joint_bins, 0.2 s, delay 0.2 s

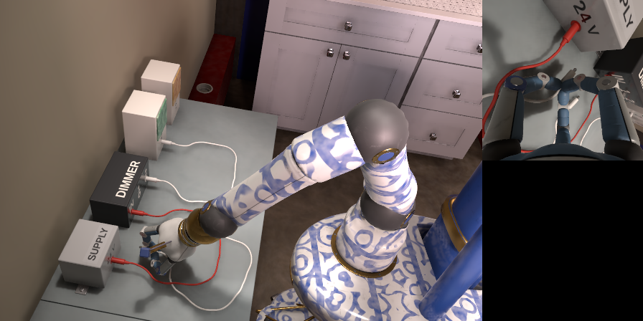R joints -43 27 -32 124 122 -9 -24, 555 49 41, 54 -22 -81, 6 -96 29, 2, tips 0 -10 132, 6 3 129, -9 6 132. Torso joints 464. Base. Camera 450 620 904, -7 -71 -70, -99 0 11

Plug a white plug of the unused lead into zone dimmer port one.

111 142 72 139 141 177 95 0 128 128 128 128 128 127 129 128 128 128 128 128 128
